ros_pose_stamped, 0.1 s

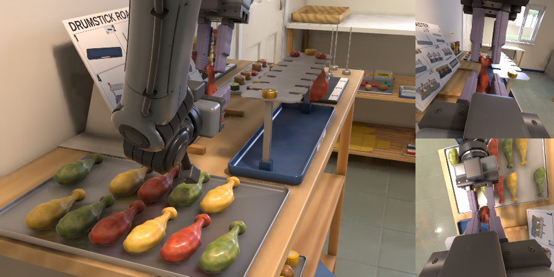R 274 95 217, -4 34 -94, 99 10 0, 21. L 270 94 169, 10 -99 6, -99 -10 -6, 31. Base. Camera -89 808 397, 43 -83 -36, -89 -46 0
right_pose: {position: {x: 0.2743, y: 0.0947, z: 0.2174}, orientation: {x: -0.661, y: -0.730, z: -0.114, w: 0.129}}
right_gripper: {position: 0.0210}
left_pose: {position: {x: 0.2703, y: 0.0935, z: 0.1691}, orientation: {x: 0.495, y: -0.476, z: 0.552, w: 0.473}}
left_gripper: {position: 0.0307}
base: {forward: 0.0000, left: 0.0000, turn_left: 0.000}

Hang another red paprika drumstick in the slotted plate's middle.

right_pose: {position: {x: 0.2744, y: 0.0948, z: 0.2176}, orientation: {x: -0.660, y: -0.731, z: -0.115, w: 0.129}}
right_gripper: {position: 0.0173}
left_pose: {position: {x: 0.2698, y: 0.0932, z: 0.1690}, orientation: {x: 0.495, y: -0.476, z: 0.553, w: 0.473}}
left_gripper: {position: 0.0453}
base: {forward: -0.0001, left: -0.0002, turn_left: 0.000}
